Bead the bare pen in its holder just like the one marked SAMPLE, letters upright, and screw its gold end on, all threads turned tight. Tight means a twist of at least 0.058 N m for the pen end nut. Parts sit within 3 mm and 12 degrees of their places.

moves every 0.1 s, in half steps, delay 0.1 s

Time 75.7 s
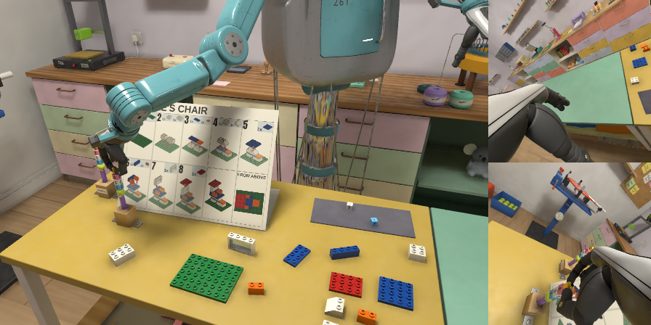C529 R421606435500600500422500563004t517533606i519559608m507545563e492547474 L640556466500600500468500595096t515512623i521394624m504394625e687530533

R496500502500396500500t500497500i500502500e533570586
R496500502500390500500t500496500i500504500
R498500500500386500500t500499500i499504500m500499505
R498498498498386500500m500498507e460530600
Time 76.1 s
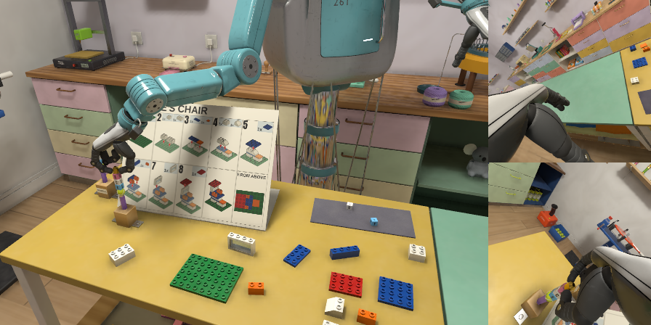C529 R420606435501600501400501494010t517529606i519562608m507545563e495559492 L640555466500600500468500595096t515512623i521394624m504394625e687530533

R496496498498386500500i499502500m500499508
R496496498498384500500i499501500m500500506
R498498496498384500500m500500504
R500500496498386498500m500500503
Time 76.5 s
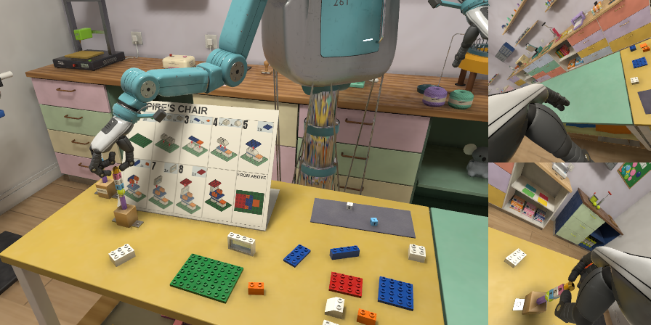C529 R420606435499600501436501423010t517529606i518564608m507543572e479559509 L640556466500600500468500595096t515512623i521394624m504394625e687530533

R500498498498386498500e407442508
R498496498498390498500
R498496496498400498500
R500498496498410498500
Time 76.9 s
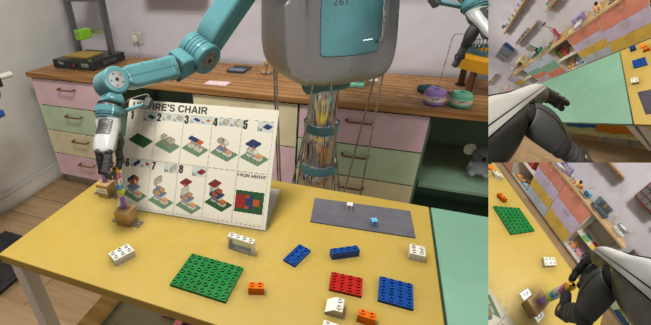C529 R420606434499600501510501400010t517530606i518564608m507543574e462546506 L640555466500600500468500595096t515512623i521394624m504394625e687529533

R500496498498440498500
hold
hold
hold
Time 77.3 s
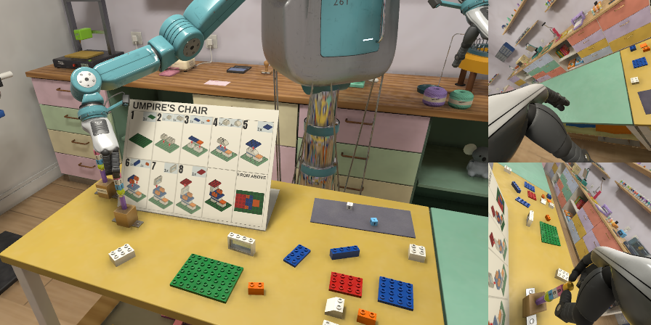C529 R420606434500600500543500410010t517530606i518564608m507543574e458539499 L640556466500600500468500595096t515512623i521394624m504394625e687529533

R500500500500500500500
hold
hold
Rt500505500i500495500
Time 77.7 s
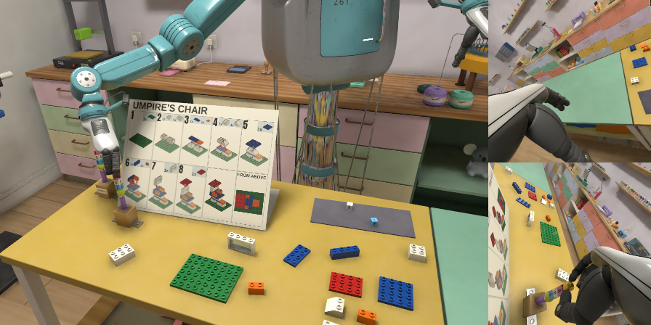C529 R420606434500600500543500410010t517530606i518564608m507543574e458539499 L640556466500600500468500595096t515512623i521394624m504394625e687529533

hold
Ri500495500
Ri500495500
Rt500498499i500499499
Rt501501498i501497498m500500498
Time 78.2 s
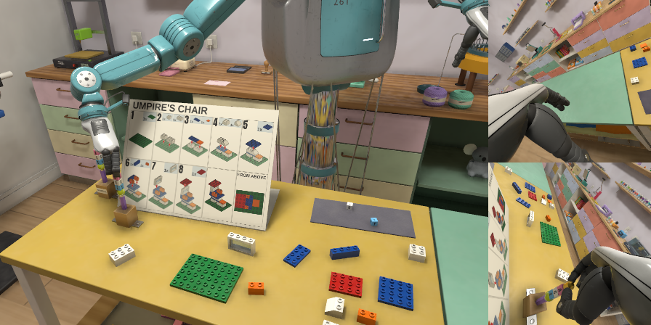C529 R420606434500600500543500410003t517533607i518559609m507543574e458539499 L640556466500600500468500595096t515512623i521394624m504394625e687529533

Rt501504497i501495496m500500497
Rt501506497m500500497
R500500500500512500500t500507498i501494498m500500497
R500500500502544500500m500500497
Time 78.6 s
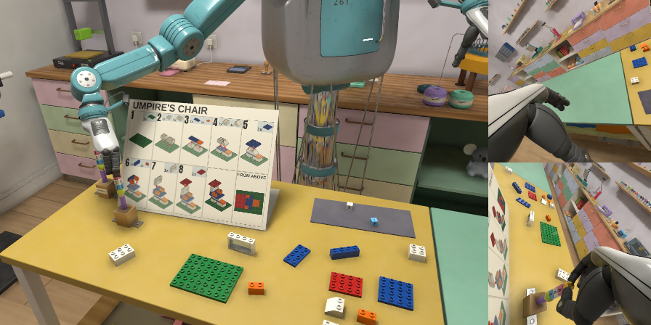C529 R420606434500600500543500409002t518534605i518558607m507543571e458540500 L640556466500600500468500595096t515512623i521394624m504394625e687529533

R500500502502574500500i501493498m500500497e540564567
R500500504500594500500i501493497m500500497
R500500504498606500500m500500497e569566546
R500502502498612500500
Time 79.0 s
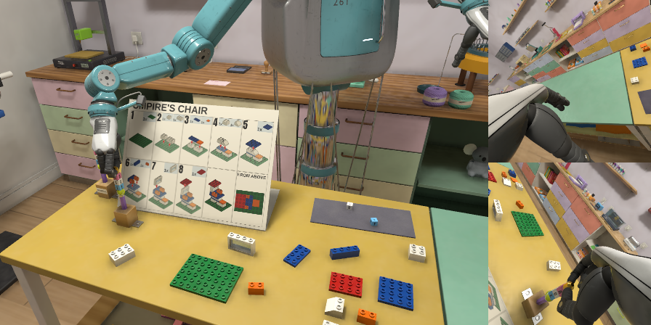C529 R420606435500600501490501401002t517534606i518558608m507543567e469553512 L640556466500600500468500595096t515512623i521394624m504394625e687529533

R500502500500614500500t501507497m500500497
R500500502500614502500e595540448
R502500502500614502500
R504500500502616500500m500501498
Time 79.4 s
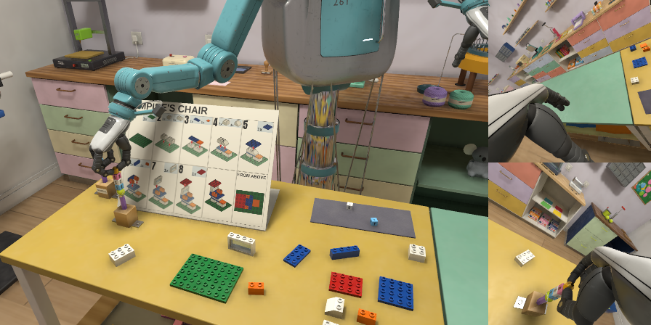C529 R420606435501600499421500439002t517534606i518558608m507543564e487561504 L640556466500600500468500595096t515512623i521394624m504394625e687529533

R502502500502616500500
R504502498504614500500
R504502498504614500500
R504500498504606500500
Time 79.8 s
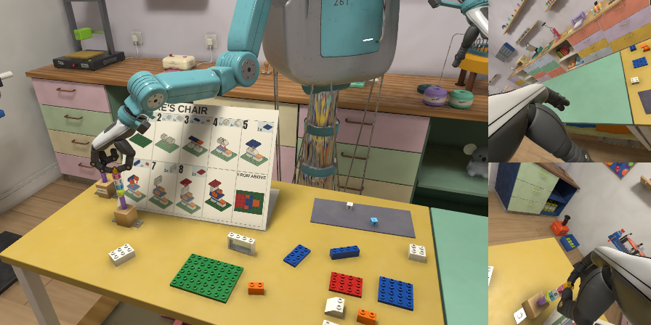C529 R420606435501600499401501516003t517534606i518558608m507544563e495555483 L640556466500600500468500595096t515512623i521394624m504394625e687529533

R504500498502594500500
R504500498502582500500
R502500500502552500500
hold
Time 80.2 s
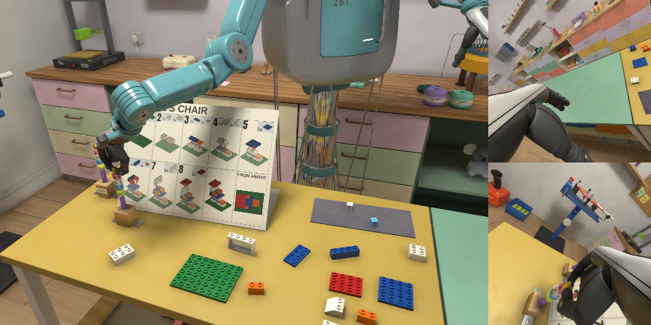C529 R421606435500600500431500572003t517534606i518558608m507544563e486541470 L640556466500600500468500595096t515512623i521394624m504394625e687529533

hold
hold
Rt501503498i501497498
R500500500500494498500t499500500i500499500
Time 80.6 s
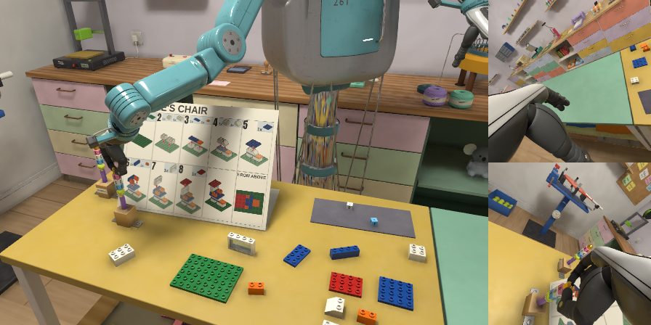C529 R421606435500600500433500575003t517534606i518558608m507544563e486540469 L640556466500600500468500595096t515512623i521394624m504394625e687529533

R500500500500464498500t500499500i500501500
R498500500500430500500t500498500i500502500
R500502500500406500500t500497501i500502500
R498500500500394500500t500496501i500503500e530574592
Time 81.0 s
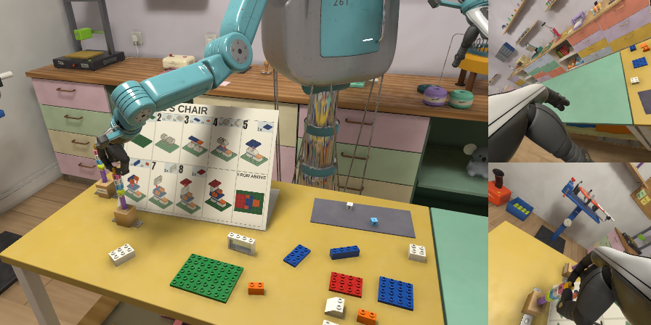C529 R421606435501600500413500549005t517532606i518560608m507544563e494551478 L640556466500600500468500595096t515512623i521394624m504394625e687529533

R496500500498390500500t500496500i500503500
R496500500498386500500t500499499i499504499m500499504
R496498500498386500500m500498507
R498500498498386500500m500498508
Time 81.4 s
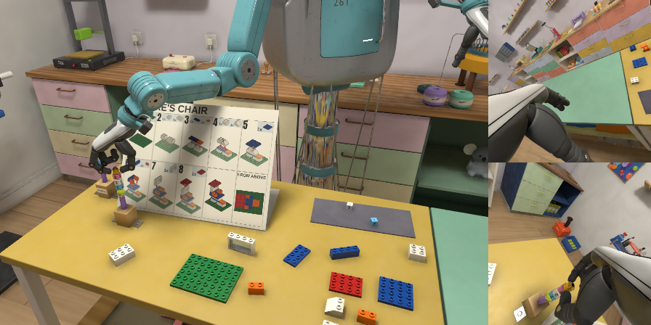C529 R420606435500600501404501472010t517529606i518564608m507544564e492561498 L640555466500600500468500595096t515512623i521394624m504394625e687530533

R498498498498386500500m500500506
R498500498498386500500m499501505
R498500498498386498500
R498500496498386496500
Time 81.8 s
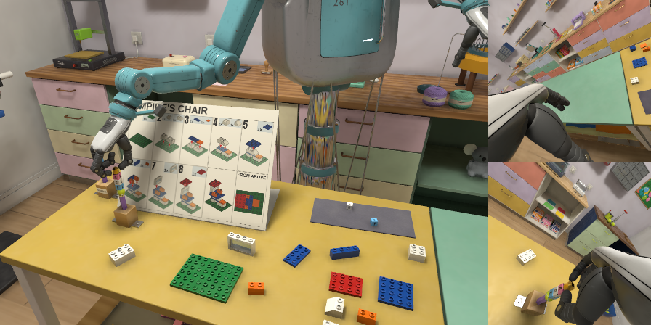C529 R420606435499600501455500411010t517529606i518565607m506543572e473556512 L640555466500600500468500595096t515512623i521394624m504394625e687530533

R498498496498392498500
R500498498498402498500i500499500m500500501
R502498498500414498500
R500496498500444498500
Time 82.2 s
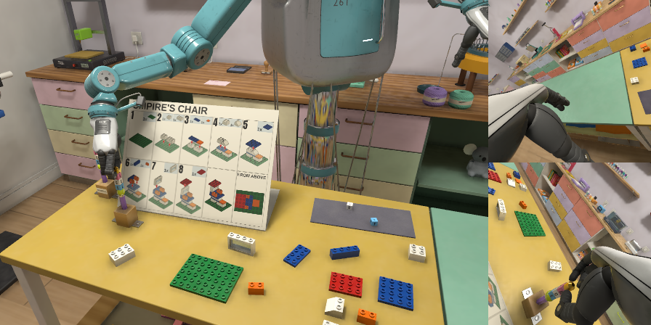C529 R420606434499600500527500404010t517529606i517565608m506543574e459542503 L640556466500600500468500595096t515512623i521394624m504394625e687530533

R498496500
R500498502500496500500
hold
R500500500500500500500
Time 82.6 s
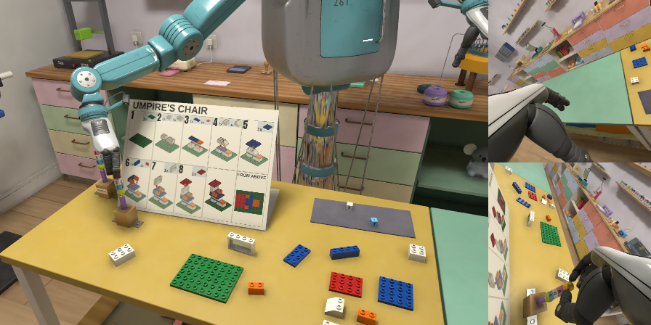C529 R421606434500600500543500410010t517529606i518565608m506543574e458539500 L640556466500600500468500595096t515512623i521394624m504394625e687530533

hold
hold
Rt501505500i501495500
hold
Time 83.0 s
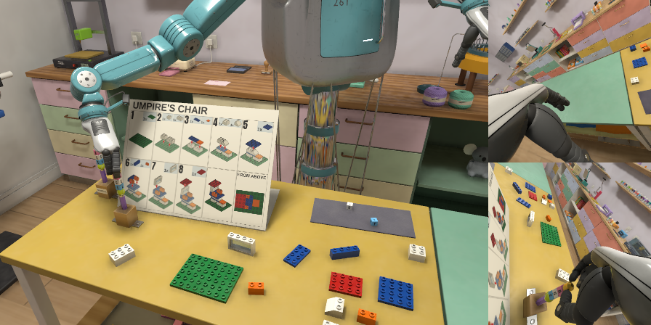C529 R421606434500600500543500410009t517530606i518565608m506543574e458539499 L640556466500600500468500595096t515512623i521394624m504394625e687530533

Rt500504500
Rt500502500i500495500
Rt500498500i500499500
Rt500500498i500497498m500500498
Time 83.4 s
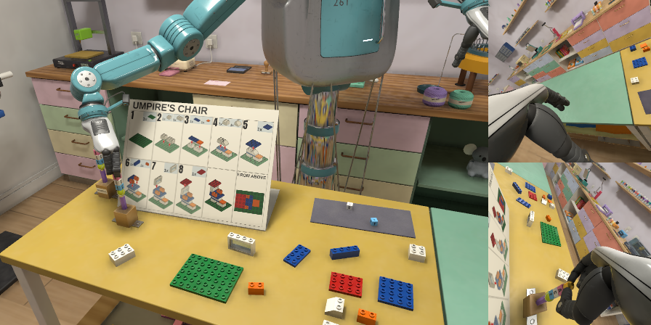C529 R420606434500600500543500410003t518533607i518559608m506543574e458539499 L640556466500600500468500595096t515512623i521394624m504394625e687530533

Rt501504497i501495497m500500497
Rt501506497i501495497
R500500500500516500500t501507498i501494498m500500497
R500502500500548500500m500500497
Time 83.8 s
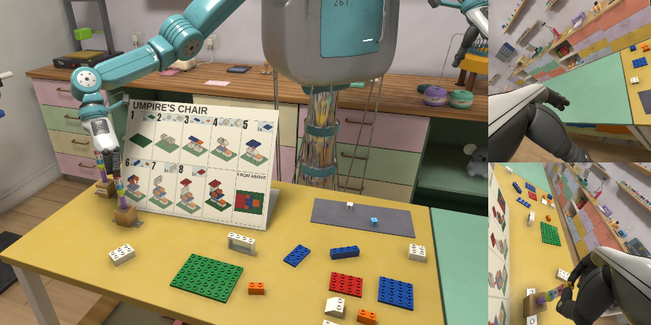C529 R420606434500600500540500408002t518534605i519558607m506543571e458540501 L640556466500600500468500595096t515512623i521394624m504394625e687530533

R500502504500576500500i501494498m500500497e542562567
R500500504500594500500i501493497m500500497
R498500504500606500500m500500497e570564542
R500502502498612500500
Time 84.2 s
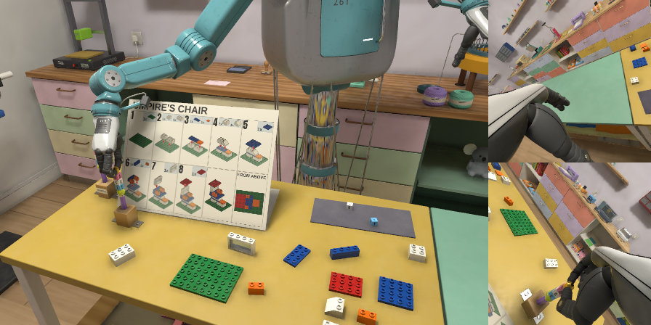C529 R420606435500600501478501402002t518534606i518558608m506543567e469553512 L640556466500600500468500595096t515512623i521394624m504394625e687530533

R500500502498616500500t500507497m500500497
R502500502500616502500
R502502500502614502500
R502502500502614500500m500501498
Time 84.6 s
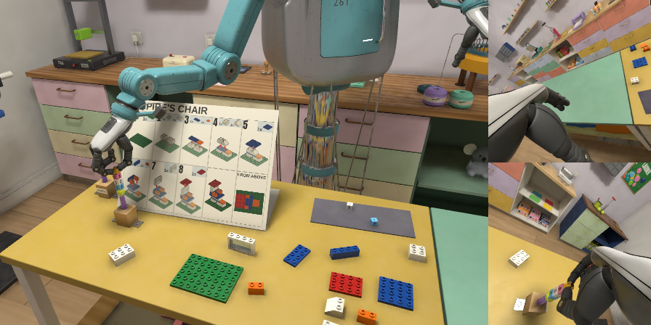C529 R420606435501600499414500449002t518534606i518558608m506543564e487561504 L640556466500600500468500595096t515512623i521394624m504394625e687530533

R504502500502614500500
R504502500504616500500
R504502500504614500500
R504500498502604500500
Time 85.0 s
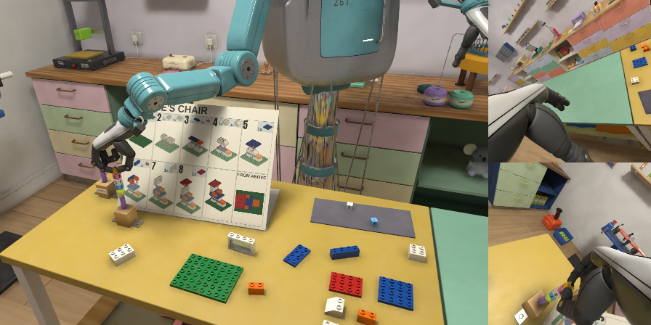C529 R421606435501600499404501528002t518534606i518558608m506544563e494555483 L640556466500600500468500595096t515512623i521394624m504394625e687530533

R504500498502594500500
R502500498502580500500
R502500500502548500500
hold
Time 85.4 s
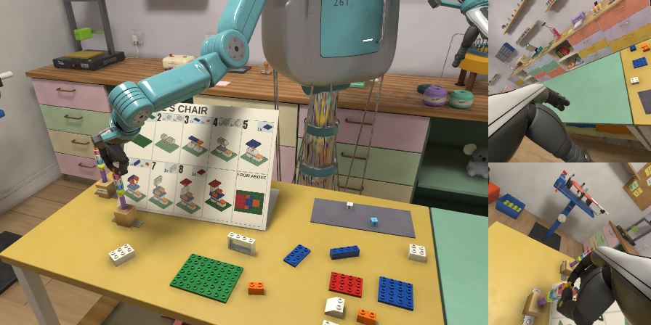C529 R421606435499600499433500574002t518534606i518558608m506544563e486541470 L640556466500600500468500595096t515512623i521394624m504394625e687530533

hold
R502500500500500498500
Rt501504498i501496498
Rt500501500i500499500
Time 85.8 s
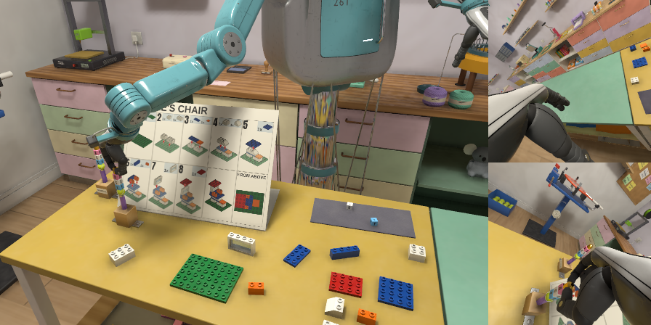C529 R421606435500600500434500575002t518534606i518558608m506544563e486541470 L640556466500600500468500595096t515512623i521394624m504394625e687530533

R500502498500484500500t500499500i500501500
R498502500500452500500t500498500i500502500
R498502502500422500500t500497501i500502500
R498500502500404500500t500497501i500502500
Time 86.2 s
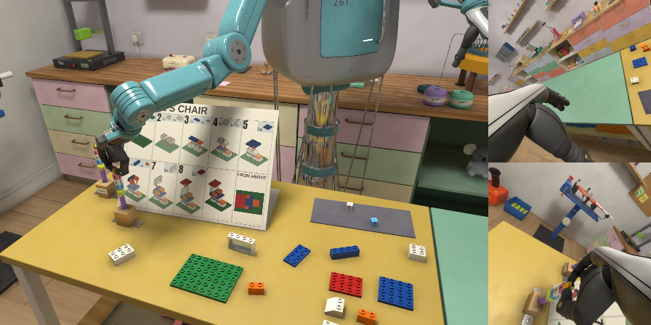C529 R421606435500600500414501551006t518532606i518560608m506544563e492550476 L640556466500600500468500595096t515512623i521394624m504394625e687530533

R498500500500394500500t500496500i500503500
R498500500500388502500t500499499i499504499m500499505e500552600
R496500500500386502500m500498507
R496500500498386500500m500498507
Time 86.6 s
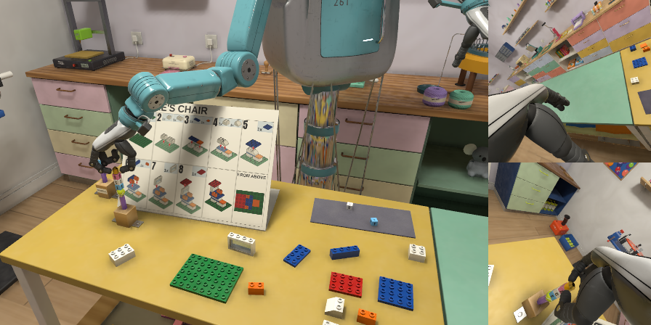C529 R421606435500600501403500476009t518529606i518564607m506543567e493560496 L640555466500600500468500595096t515512623i521394624m504394625e687530533

R498500498498386498500m500500506
R498498498498386498500m500501505
R498500498498386498500
R498500498498386498500
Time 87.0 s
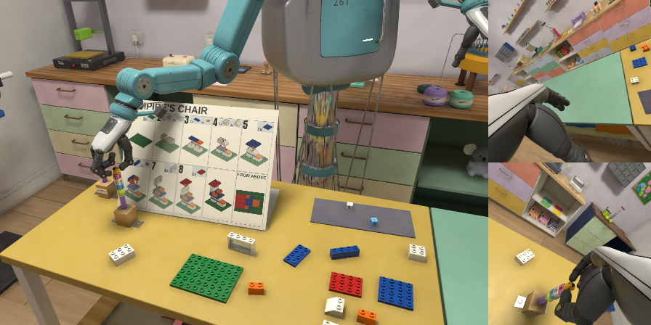C529 R421606435500600501451501413009t518530606i518565607m506543573e476557512 L640556466500600500468500595096t515512623i521394624m504394625e687530533

R498498498498386498500e412438491
R498498496498394498500
R500498494498404498500
R500498498500422498500
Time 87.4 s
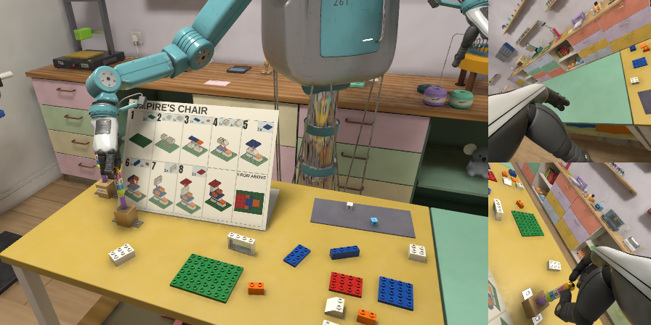C529 R421606434500600500525500403009t518530606i518565607m506543574e461544505 L640556466500600500468500595096t515512623i521394624m504394625e687530533

R498496502500454498500
hold
hold
R500500500
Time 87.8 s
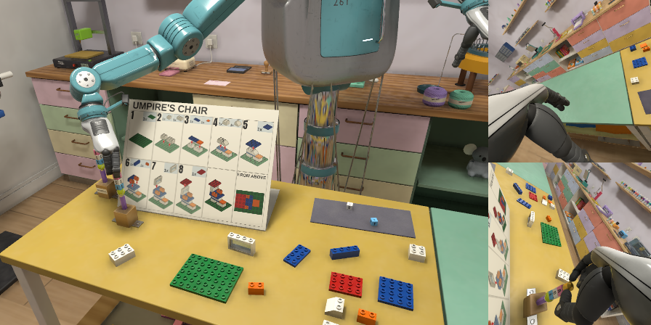C529 R420606434500600500544500410009t518530606i518565607m506543574e458538499 L640556466500600500468500595096t515512623i521394624m504394625e687530533

hold
Rt500505500i501496500
hold
Ri500496500
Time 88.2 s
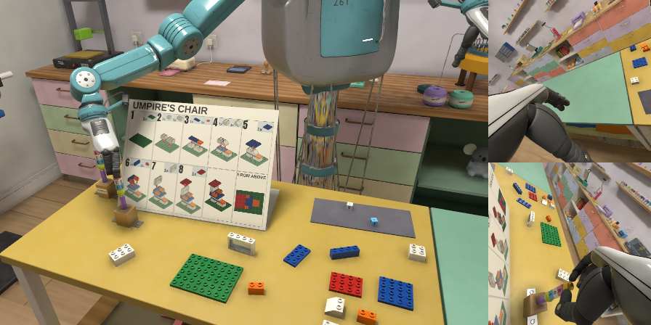C529 R420606434500600500544500410005t518533606i518562607m506543574e458538498 L640556466500600500468500595096t515512623i521394624m504394625e687530533

Ri500496500
Ri500496500
Rt500498499i500499499
Rt501501498i501497498m500500498
Rt501505497i501495497m500500497
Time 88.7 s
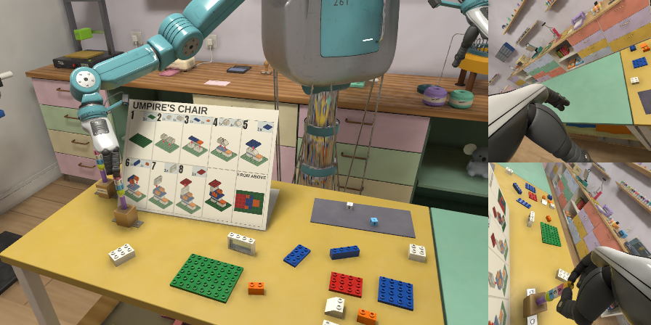C529 R420606434500600500544500410004t518533606i518560607m506543574e458538499 L640556466500600500468500595096t515512623i521394624m504394625e687530533

R500502500500516500500m500500497
R500502500500548500500t500506498i501494498m500500497
R500500502500576500500m500500497
R500500504500596500500m500500497e554566571
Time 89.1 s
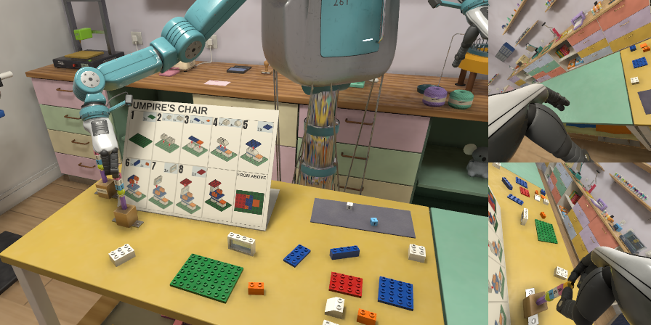C529 R420606434500600501523500403002t518534605i519559607m506543570e461546508 L640556466500600500468500595096t515512623i521394624m504394625e687530533

R500500504500606502500t501507498m500500497
R500502502500612502500i501494497m500500497e581562515
R500502500498614502500
R502502502500616500500m500500497
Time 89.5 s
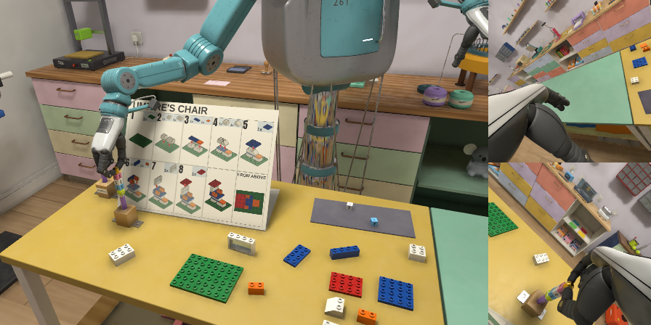C529 R420606435501600500450500413002t517535606i519559607m506543566e477558512 L640556466500600500468500595096t515512623i521394624m504394625e687530533

R502502502500616500500
R502502500502616502500
R502502500502614502500m500501499
R504502500502614500500
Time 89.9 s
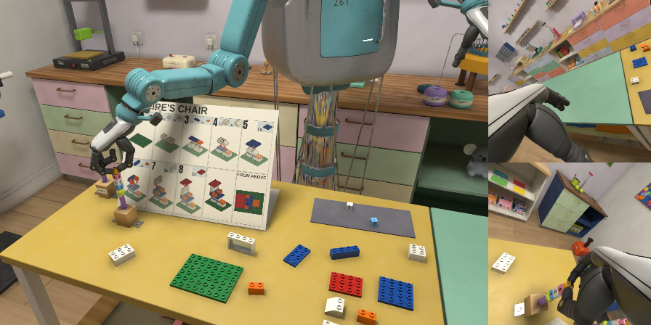C529 R420606435501600499402500478002t517535606i519559607m506543564e492560495 L640556466500600500468500595096t515512623i521394624m504394625e687530533

R504502500502614500500
R504502498504606500500
R504502498504594500500
R504502498502578498500
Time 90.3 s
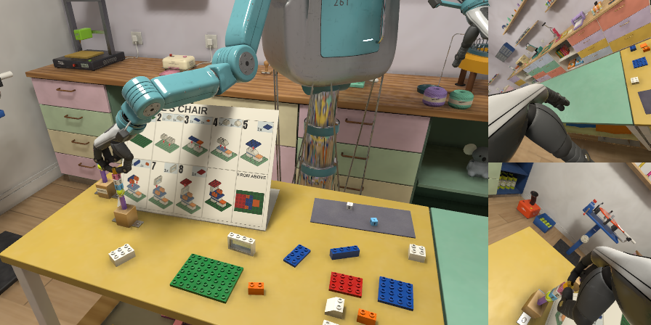C529 R421606435500600499415500552002t517535606i519559607m506544563e490548475 L640556466500600500468500595096t515512623i521394624m504394625e687530533

R502500500502548498500
hold
hold
Rt502506497i501494498m500501499
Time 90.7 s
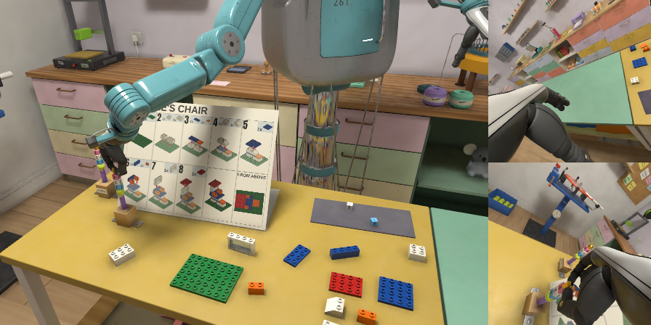C529 R421606435500600500433500575002t517535606i519559607m506544563e485541470 L640556466500600500468500595096t515512623i521394624m504394625e687530533

Rt501503499i500497499
R500502500500494500500t499500500i500500499m500499500
R500502500500462500500t500499500i500501500m500499501
R498502500500430500500t500498500i500502500
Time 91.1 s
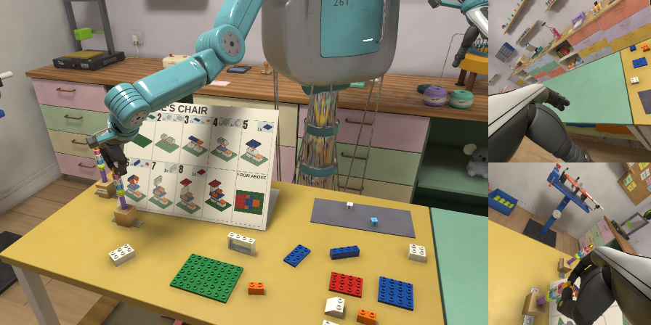C529 R421606435500600500430500572003t517534606i518559607m506544563e488544472 L640556466500600500468500595096t515512623i521394624m504394625e687530533

R500500502500408500500t500497501i500502500
R498500502500396500500t500496500i500503500e528570594
R498500500498388500500
R496500500498386500500i499502500m500499505
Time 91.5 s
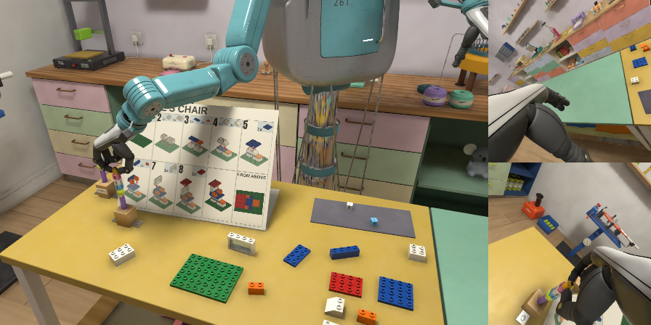C529 R421606435501600501401501512008t517531606i518562607m506544563e494558490 L640556466500600500468500595096t515512623i521394624m504394625e687530533

R496500500498386502500m500499507
R496500498498386500500i499501500m500500508
R498498496498386500500m500500506
R498498498498386498500
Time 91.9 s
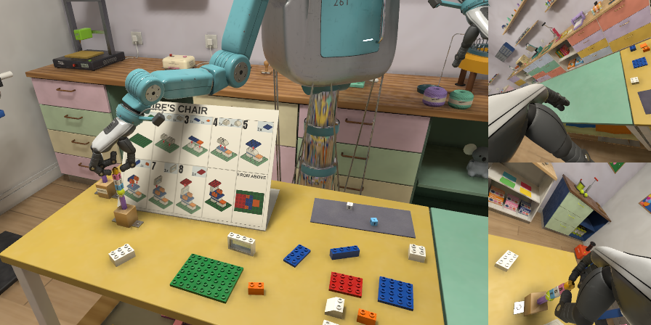C529 R420606435500600501423500436009t517529606i518564607m506543571e482560508 L640556466500600500468500595096t515512623i521394624m504394625e687530533

R498500498498386498500m500500502
R498498498498386498500
R498498498500392498500m500501501
R498498498500402498500
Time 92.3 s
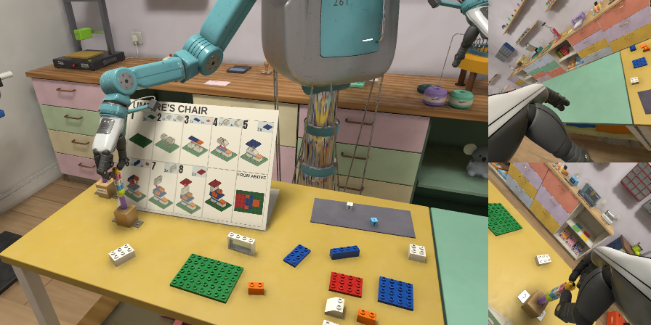C529 R420606434499600501494501400009t517529606i518564607m506543573e463548511 L640556466500600500468500595096t515512623i521394624m504394625e687530533

R500498496498414498500
R500496498498444498500
hold
hold
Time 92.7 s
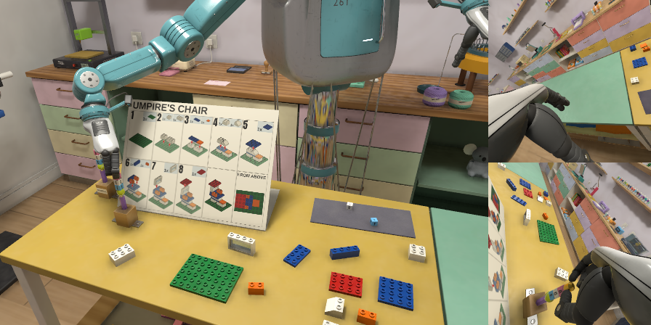C529 R420606434500600500543500410010t517529606i518564607m506544574e457539500 L640556465500600500468500595096t515512623i521394624m504394625e687530533

R500500502500500500500
hold
hold
Rt500505500i500495500
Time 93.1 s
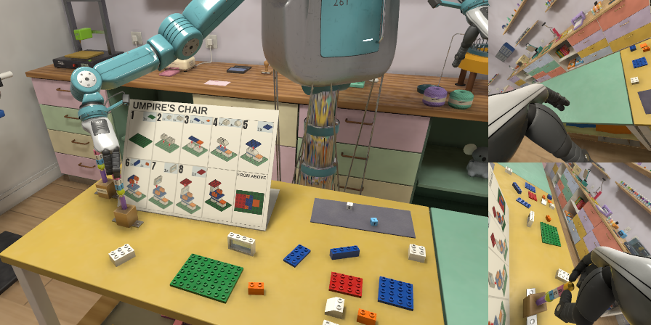C529 R420606434500600500543500410010t517529606i518564607m506544574e457539500 L640556466500600500468500595096t515512623i521394624m504394625e687530533

hold
hold
Ri500495500
Rt500498500i500499500
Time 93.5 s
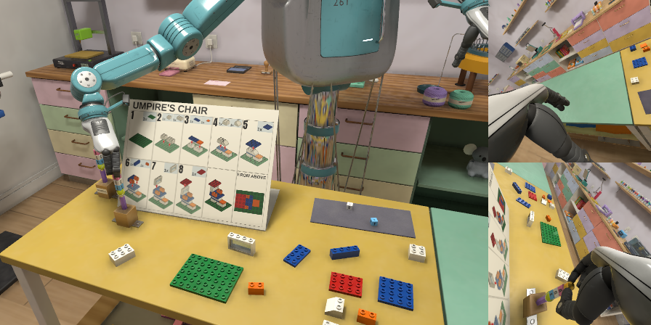C529 R420606434500600500543500410003t517534606i518560608m506544574e457539500 L640556466500600500468500595096t515512623i521394624m504394625e687530533

Rt501500499i501497498m500500499
Rt501504497i501495496m500500497
Rt501506497
R500500500500514500500t500507497i501494498m500500497
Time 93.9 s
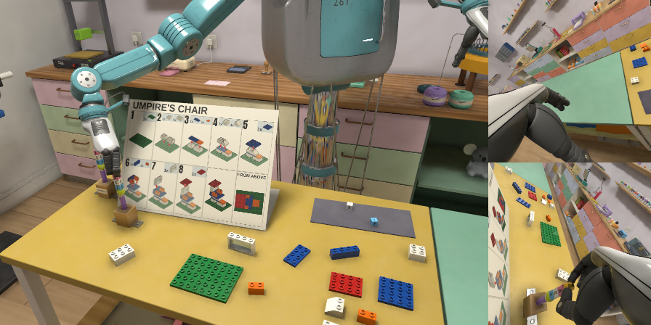C529 R420606434500600500543500410003t518534605i518558607m506544572e457539500 L640556466500600500468500595096t515512623i521394624m504394625e687530533

R500502500502548500500t500506498m500500497
R498500502502576500500m500500497e538560570
R500500504500594500500m500500497
R500502504498606500500i501493497m500500497
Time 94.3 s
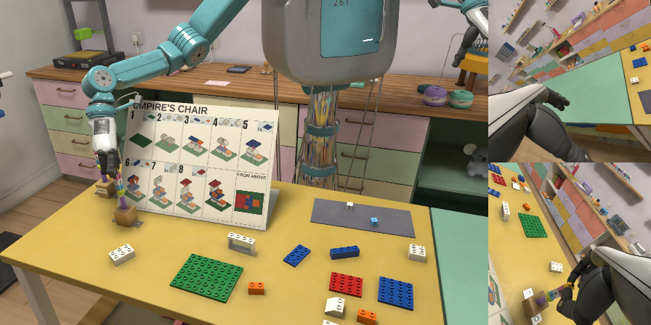C529 R420606434500600501498501400002t518534606i519558608m506544568e464549511 L640556466500600500468500595096t515512623i521394624m504394625e687530533

R500502502498612502500e579560517
R500500502500616502500m500500497
R502500502500616500500
R502502502500616500500
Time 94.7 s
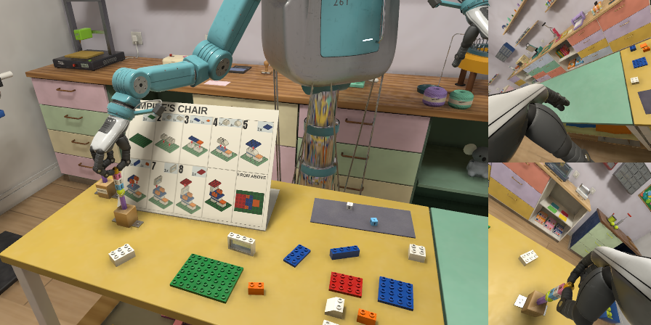C529 R420606435501600500426500433002t518534606i518558608m506544565e481560510 L640556466500600500468500595096t515512623i521394624m504394625e687530533

R502502500502614500500m500501498
R504502500502614500500
R504502500504614500500
R504502500504614500500
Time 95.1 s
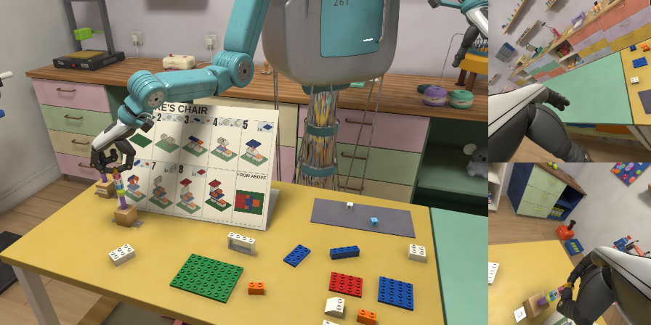C529 R420606435501600499400501508003t518534606i518558608m506545563e493558490 L640556466500600500468500595096t515512623i521394624m504394625e687530533

R504500498504606500500
R504500498502594500500
R504502500502580500500
R502500500502548500500
